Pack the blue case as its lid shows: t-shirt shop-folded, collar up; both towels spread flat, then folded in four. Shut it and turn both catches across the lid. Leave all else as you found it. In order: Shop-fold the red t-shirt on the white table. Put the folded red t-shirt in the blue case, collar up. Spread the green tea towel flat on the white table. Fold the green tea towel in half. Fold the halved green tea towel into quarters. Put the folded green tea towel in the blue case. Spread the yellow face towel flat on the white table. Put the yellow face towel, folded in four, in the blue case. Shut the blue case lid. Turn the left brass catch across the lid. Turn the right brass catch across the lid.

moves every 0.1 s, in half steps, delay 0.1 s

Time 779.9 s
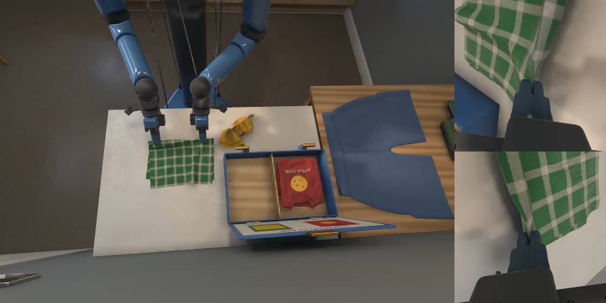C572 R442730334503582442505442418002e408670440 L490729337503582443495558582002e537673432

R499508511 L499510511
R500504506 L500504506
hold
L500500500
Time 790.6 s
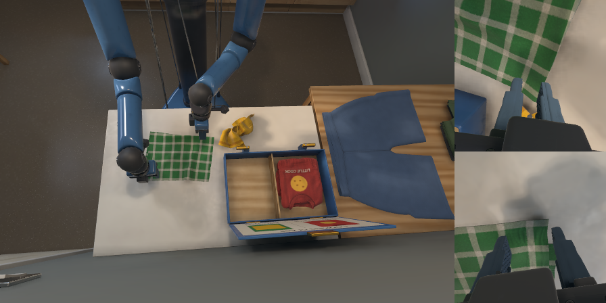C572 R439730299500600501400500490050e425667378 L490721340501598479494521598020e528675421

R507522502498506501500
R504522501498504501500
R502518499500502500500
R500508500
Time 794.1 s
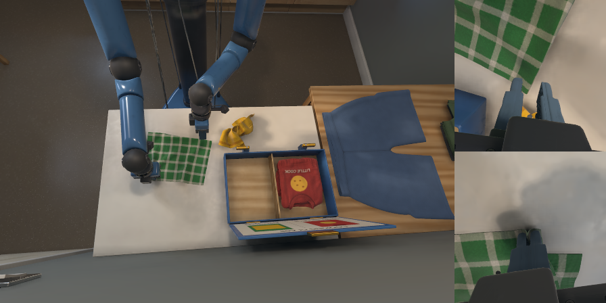C572 R440736299500600500400500494003e426667378 L490721340501598479494521598020e528674421

hold
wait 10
R497504503 L500496500
R497494503e499486503 L500486500e499486498
R498476501e500468500 L499470498e499468498
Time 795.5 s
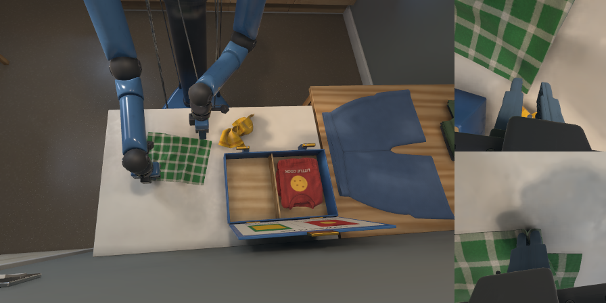C572 R440735300500600500400500494003e426667378 L490720340501598479494521598020e528675421

R500458500e500458500 L499456498e499458498
R501446502e499458503 L501448502e499458498
R501448502e499460503 L501448502e499458498
R500456500e500460500 L500456500e499460498
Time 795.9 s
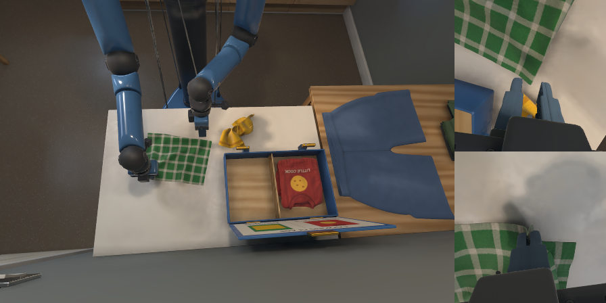C572 R440727300500600500400500494003e426659378 L490711340501598479494521598020e528667421

R500464500e499460498 L500464500e499460498
R499462498e499460498 L500464500e500460500
R499462498e500460500 L500462500e500460500
R500460500e500460500 L500460500e500460500
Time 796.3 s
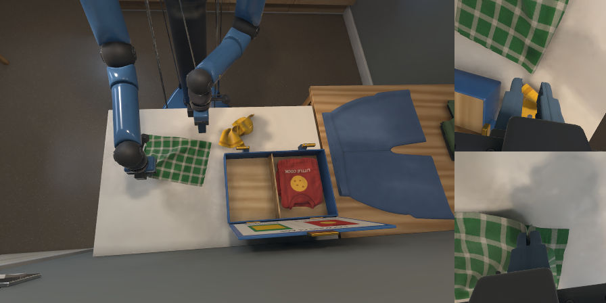C572 R440718300500600500400500494003e426650378 L490702340501598479494521598020e528658421

R501464502e500460500 L500464500e500460500
R501474502e499460498 L501474502e501460502
R500488500
L500498500
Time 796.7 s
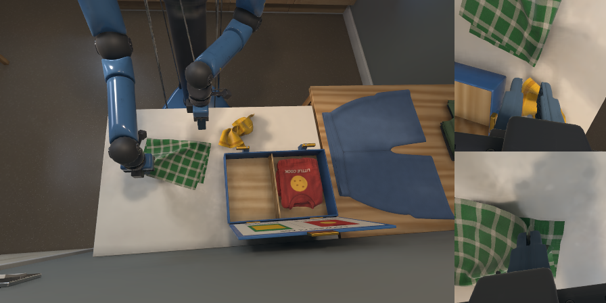C572 R440711300500600500400500494003e426641378 L490695340501598479494521598020e528649421

R500500500
hold
hold
hold
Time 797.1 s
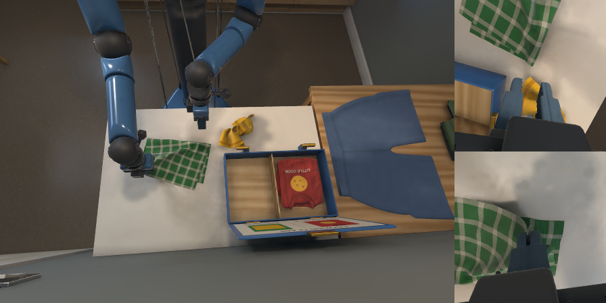C572 R440710300500600500400500494003e426641378 L490695340501598479494521598020e528648421

R501488502497500499500
R503478503496500499500
R505470503494500500500
R505466503493500498500
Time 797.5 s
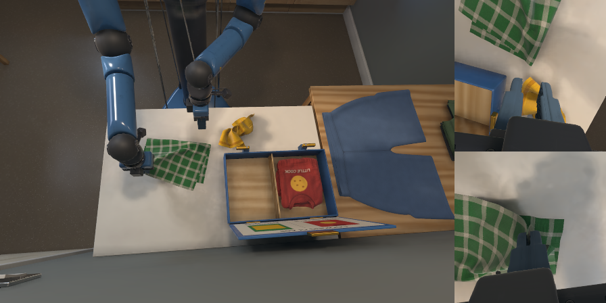C572 R440707300500600498400500494003e426642379 L490695340501598479494521598020e528648421

R505462503491500499500
R505456503492500500500
R507452502489500499500
R507450502489500499500
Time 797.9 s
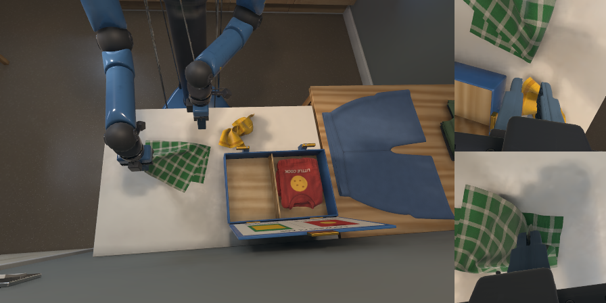C572 R442698301501600491400500494003e425643384 L490695340501598479494521598020e528648421

R507444502487500500500
R507440502487500500500
R509438501487500498500
R511436501487500498500
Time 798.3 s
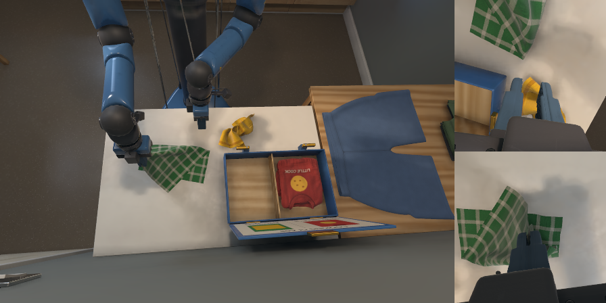C572 R443686301501598481400500494003e425645388 L490695340501598479494521598020e528648421

R510432499485500500500
R510428499484500501500
R510426499483500499500
R510426497482500497500
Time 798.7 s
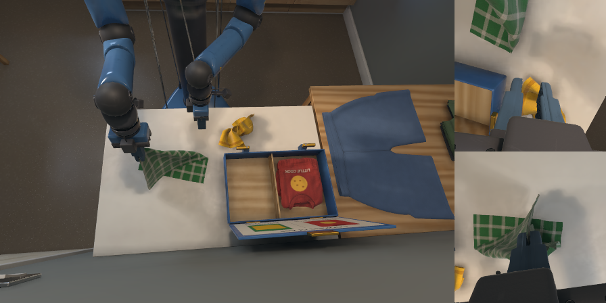C572 R445670301502595469400500494003e426645390 L490695340501598479494521598020e528648421

R511424496482500497500
R511422495479500498500
R510422493477500499500
R510422493477500499500
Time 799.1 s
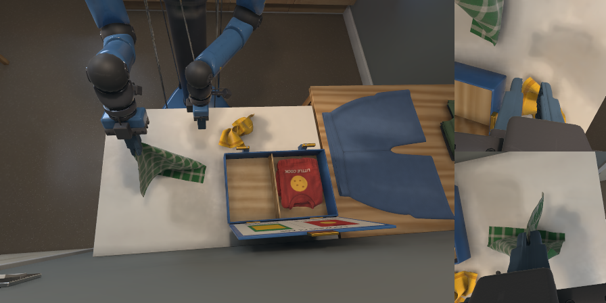C572 R448653300503589455400501494003e426645390 L490695340501598479494521598020e528648421

R510422493477500499500
R512422492477500499500
R512424492477500499500
R510426491477500499500
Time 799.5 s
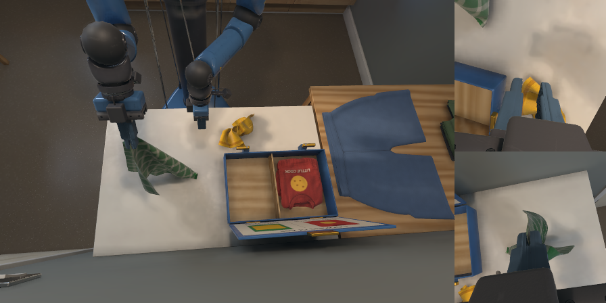C572 R450636298504580440400500494003e428644389 L490695340501598479494521598020e528648421

R509428489477500499500
R510430491479500498500
R510432491479500498500
R510434491479500498500
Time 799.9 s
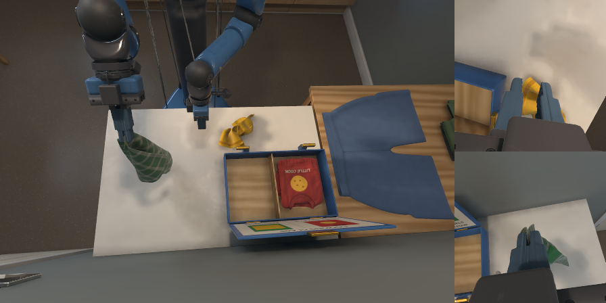C572 R452621296505569427400500494003e431643385 L490695340501598479494521598020e528648421

R508440491481500500500
R508444491483500499500
R506448492485500498500
R506452492485500498500
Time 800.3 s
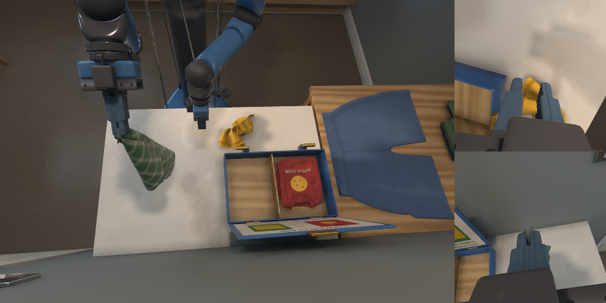C572 R454608294505558418400500494003e433641382 L490695340501598479494521598020e528648421

R506458494487500498500
R506464494489500499500
R505468494489500499500
R503472497491500499500
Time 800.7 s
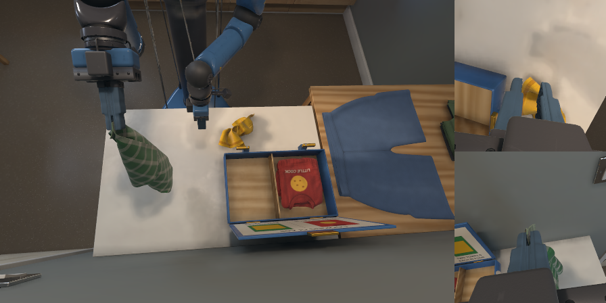C572 R455599293506550413400501494003e436640379 L490695340501598479494521598020e528648421

R502484499
R500494500498500501500
hold
hold
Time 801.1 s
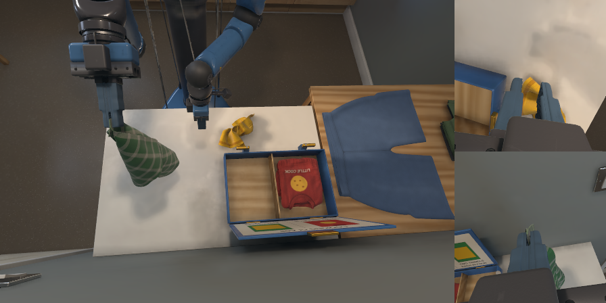C572 R456596292506547412400501494003e436639377 L490695340501598479494521598020e528648421

R500500500
hold
hold
hold
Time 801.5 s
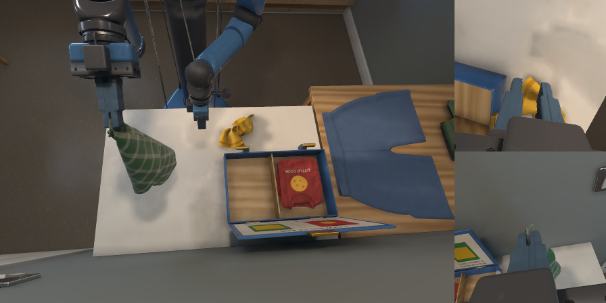C572 R456596292506547412400501494003e436639378 L490695340501598479494521598020e528648421

hold
hold
hold
hold
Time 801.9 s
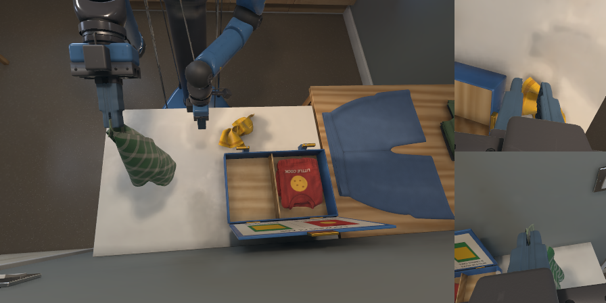C572 R456596292506547412400501494003e436639378 L490695340501598479494521598020e528648421

hold
hold
hold
hold
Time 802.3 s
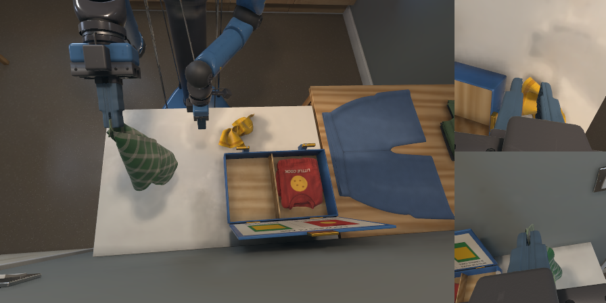C572 R456596292506547412400501494003e436639378 L490695340501598479494521598020e528648421

hold
hold
hold
hold
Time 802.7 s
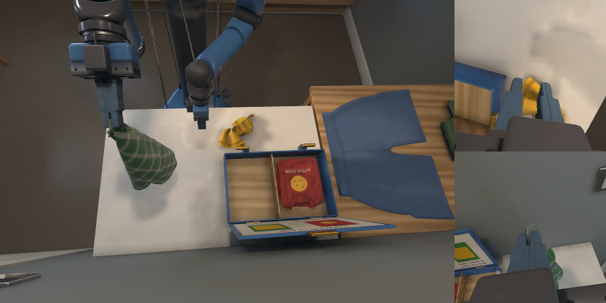C572 R456596292506547412400501494003e436639378 L490695340501598479494521598020e528648421

hold
hold
hold
hold
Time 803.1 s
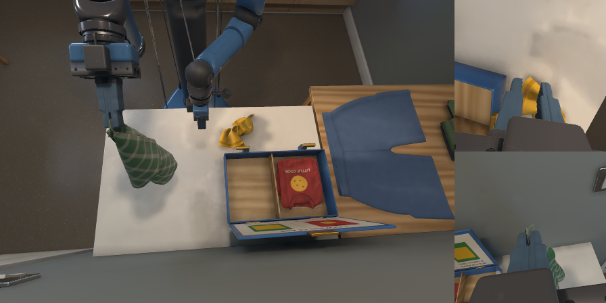C572 R456596292506547412400501494003e436639378 L490695340501598479494521598020e528648421

hold
hold
hold
hold
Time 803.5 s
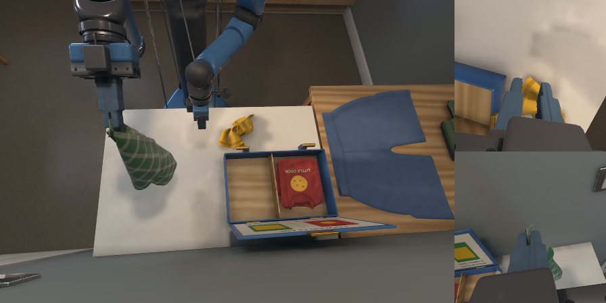C572 R456596292506547412400501494003e436639378 L490695340501598479494521598020e528648421

hold
hold
hold
hold
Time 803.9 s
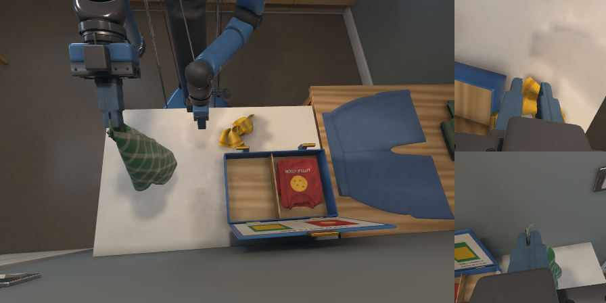C572 R456596292506547412400501494003e436639378 L490695340501598479494521598020e528648421

hold
hold
hold
hold
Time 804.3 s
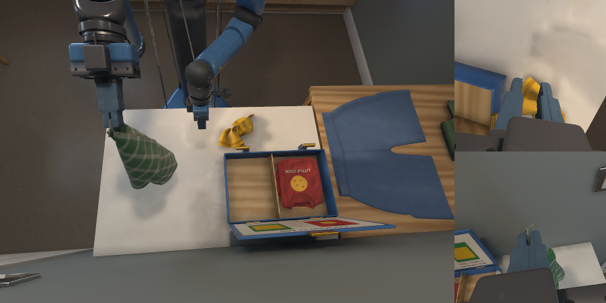C572 R456596292506547412400501494003e436639378 L490695340501598479494521598020e528648421

hold
hold
hold
hold
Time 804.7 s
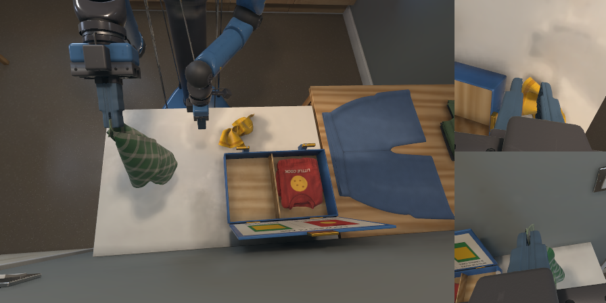C572 R456596292506547412400501494003e436639378 L490695340501598479494521598020e528648421

hold
hold
hold
hold
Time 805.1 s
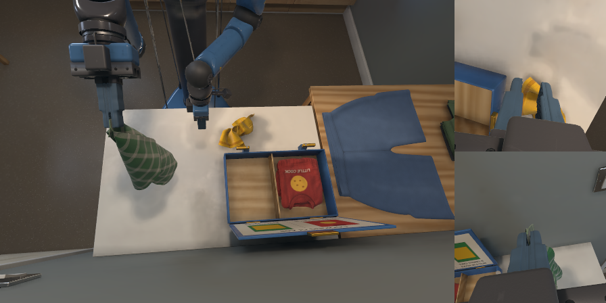C572 R456596292506547412400501494003e436639378 L490695340501598479494521598020e528648421

hold
hold
hold
hold
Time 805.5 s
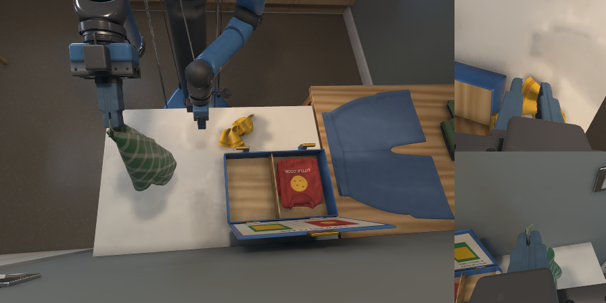C572 R456596292506547412400501494003e436639378 L490695340501598479494521598020e528648421

hold
hold
hold
hold
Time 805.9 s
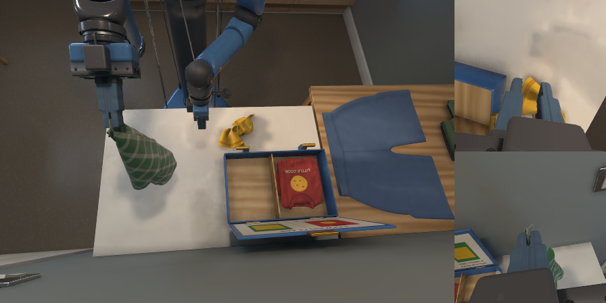C572 R456596292506547412400501494003e436639378 L490695340501598479494521598020e528648421

hold
hold
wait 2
R501500502500498500500 L501498497501498504500
R501500502500494500500 L505498496500498506500
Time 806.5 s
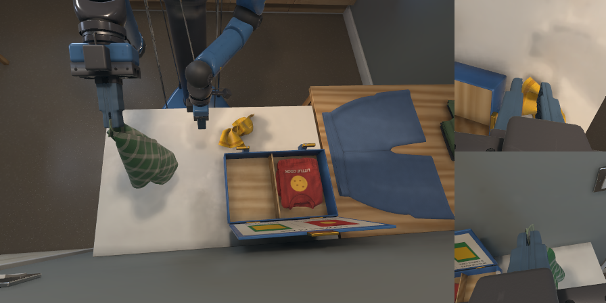C572 R456596292506547412400501494003e436639378 L490695340501598479494521598020e528648421

R501498502500490500500 L508496493500498508500
R503498503500488500500 L510496493501496510500
R504500505499488498500 L510494493500494513500
R504500505499486498500 L512494492500494513500
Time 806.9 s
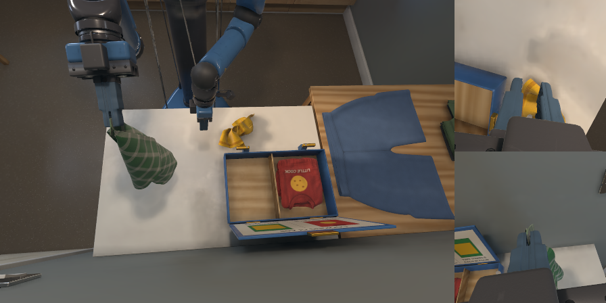C572 R456596293511547412401500487003e435639377 L491694339495598480490519598020e528648421

R504500505498484501500 L513494490500496515500
R501500504498482501500 L513494490501496516500
R503498503500482500500 L513494488501494516500
R504498505499480498500 L514494485501492516500
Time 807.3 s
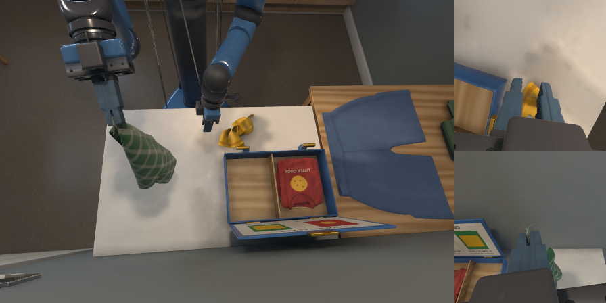C572 R457596294522546414403500476003e432640378 L494693337485597480484518597020e528648423

R504500507497480499500 L516494485502492518500
R504500507498478501500 L516492485502492520500
R504498507500476500500 L514492483500492521500
R502498508499476498500 L514492483500492521500
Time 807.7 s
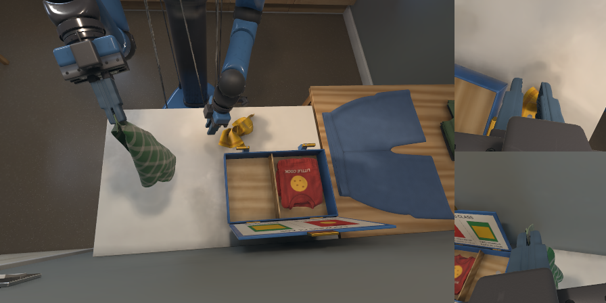C572 R457596295535545418408500461003e428641378 L497691333473594480476514596020e528648422

R502500508499476498500 L513494481501492523500
R502500508500476500500 L511494480501490523500
R503500510498476501500 L511494480503490522500
R505500509497474499500 L508494479503492522500
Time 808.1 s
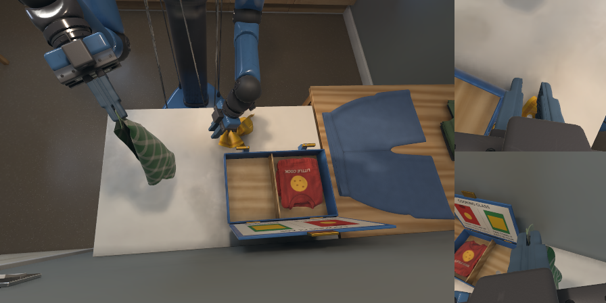C572 R458596296549545425416501445003e424640377 L500690329458588478468508594020e527648421

R505500509499474498500 L507494477501492525500
R503498510500474500500 L506494477500492525500
R501498510498472501500 L502496479499498523500
R501500510499472498500 L499496477496506522500
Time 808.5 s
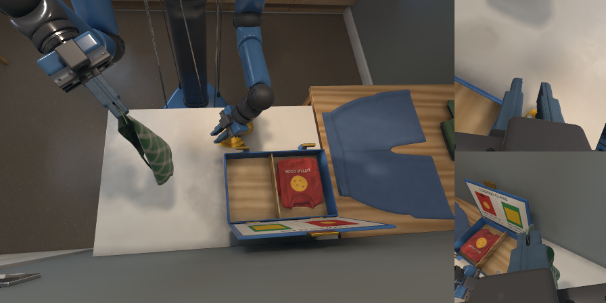C572 R459596298563544436429501430003e421640375 L502689324444579476461500592020e527648417

R503500510499474498500 L499494477494510523500
R503500510499474498500 L501494477493512523500
R504500511499474498500 L501496477492510521500
R504498511499474498500 L499496477494510521500
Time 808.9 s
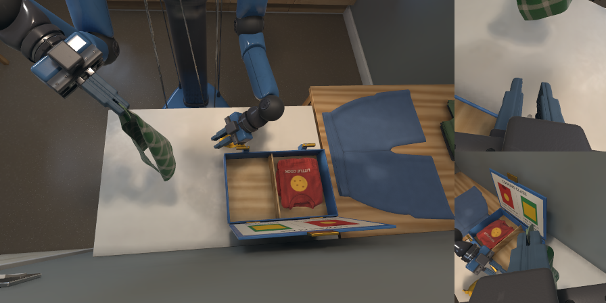C572 R459596301575543450444501417003e417639373 L502688319430567478468498595020e529648410

R501498510500476500500 L500494479496510520500
R501500510500476500500 L502494479496510520500
R501500510499476498500 L500496479496508520500
R499500511499478498500 L500496479495508518500
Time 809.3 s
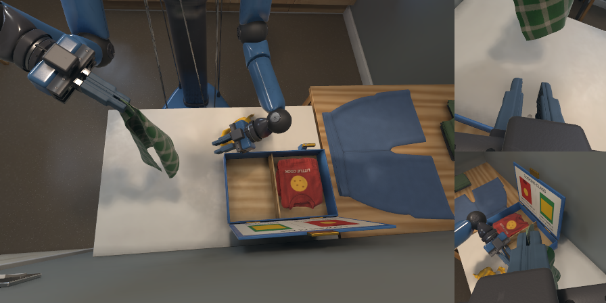C572 R460596303584542465461501408003e415637369 L502687314418554481476497597020e531647402

R500498508500478500500 L500496481495508516500
R500498508500480500500 L501496483495508516500
R500500508500482500500 L499496484495508516500
R499500509499482498500 L499496484497508516500
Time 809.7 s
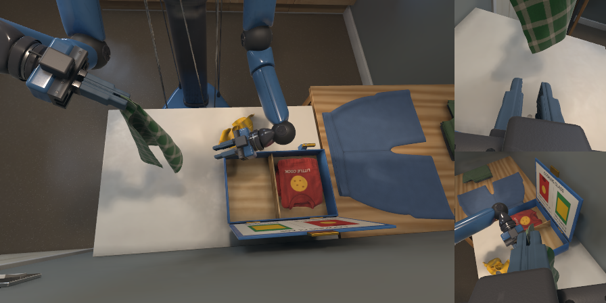C572 R460596305589541479476501403003e414635366 L502686310411542485482498598020e534644394

R498498507499484498500 L500496485498506513500
R500500506500486500500 L502496485497506511500
R500500506500486500500 L500496487497506511500
R500498506500488500500 L501498489497504509500
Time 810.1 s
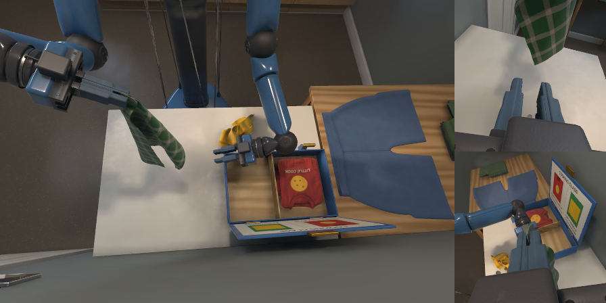C572 R460596306591541490488501401003e413633364 L502685306406532489488499599020e537641386

R500500506500490500500 L500498492499502509500
R499500504500492500500 L500496492498502507500
R501498502499494498500
hold
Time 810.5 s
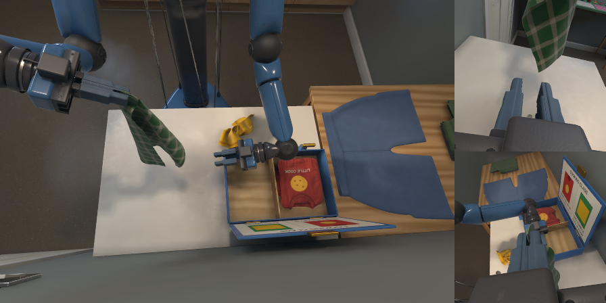C572 R460596307591540497496501400003e413632362 L502685304404525490490500600020e538639380

hold
R499500503
hold
hold
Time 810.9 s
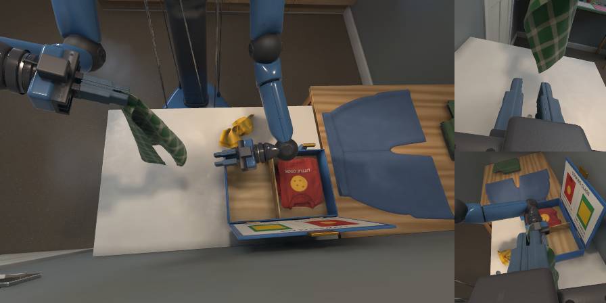C572 R460596307592540498497500400003e413632362 L502685304404525491490500600020e538638380

hold
hold
hold
hold
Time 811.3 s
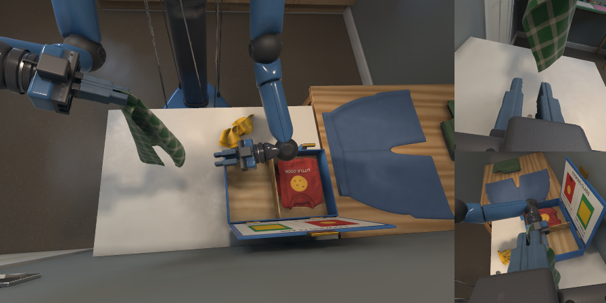C572 R460596307592540498497500400003e413632362 L502685304404525491490500600020e538638380

hold
hold
hold
hold
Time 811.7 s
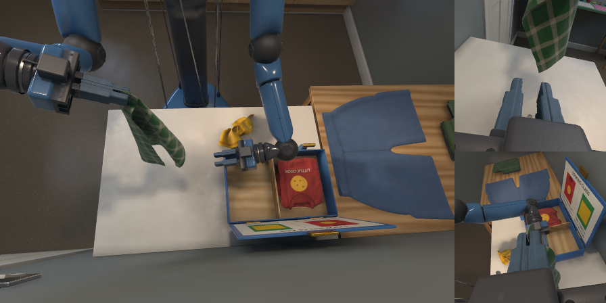C572 R460596307592540498497500400003e413632362 L502685304404525491490500600020e538638380

R501492502500498500500 L497500503501502502510
R503486503499496498500 L492498507
R504482505499494498500 L488498510499504504500
R504478507501492496500 L487498512499504504500
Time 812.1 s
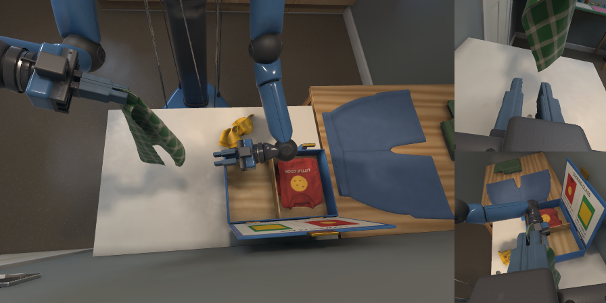C572 R460595308592539499499500400003e413631361 L501685304403524491491500600020e538639380

R504472507501492496500 L485494513499504504500
R505470509500492494500 L483496518500504506500
R503468510500490494500 L481496519500506506500
R503466510500488494500 L481496519500506506500
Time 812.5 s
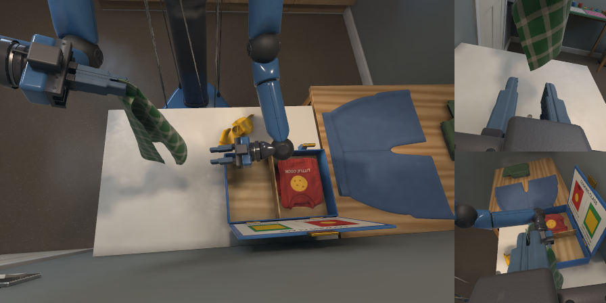C572 R461589309593536504504500400003e413629358 L498684307402520494494500600030e537639381

R505464511500488494500 L480496517500504506500
R505464511502490493500 L481496519500504506500
R505466509500490494500 L483494518500506506500
R505468509500490494500 L482494516499506504500
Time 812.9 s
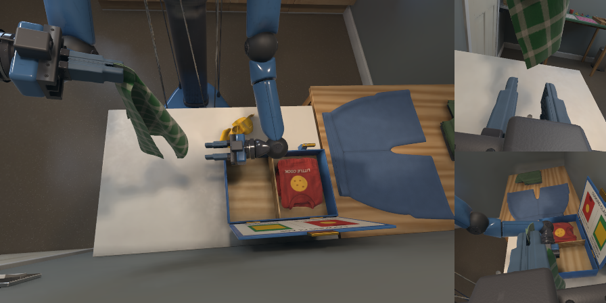C572 R462582311594532512513501401003e412625354 L493684311401515498498500600030e535640383

R505472509501490496500 L484496515499504504500
R502476508501492496500 L485498513499504504500
R502480506501494496500 L488498510501504504500
R503484503 L492498507
